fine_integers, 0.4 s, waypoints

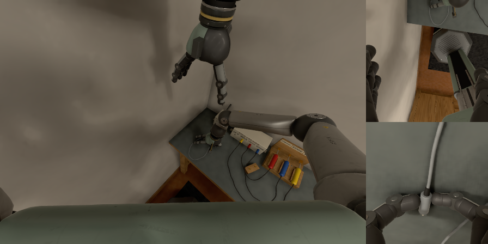R 503 -192 1, 14 -1 -99, 31 95 4, 12, tips 0 -17 129, 23 102 129, 0 12 131, -23 102 129. L 422 -55 535, 6 8 -99, -65 -75 -10, 126, tips 0 76 145, 23 -74 147, 0 -74 147, -23 -74 147. Base. Camera 129 -3 751, 61 -1 -80, -2 -100 0
50299,-19230,105,4725,29633,257,1156,0,-1688,12875,2303,10226,12903,0,1238,13076,-2303,10241,12934,42156,-5474,53453,-28514,10657,-373,12610,0,7574,14486,2303,-7404,14655,0,-7404,14655,-2303,-7404,14655,0,0,0

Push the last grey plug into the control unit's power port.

50357,-19959,2342,5015,29372,302,0,0,123,11634,2303,9427,13607,0,-1506,11088,-2303,9368,13672,42201,-5473,53446,-28518,10659,-365,12610,0,7574,14486,2303,-7404,14655,0,-7404,14655,-2303,-7404,14655,9,-2,0
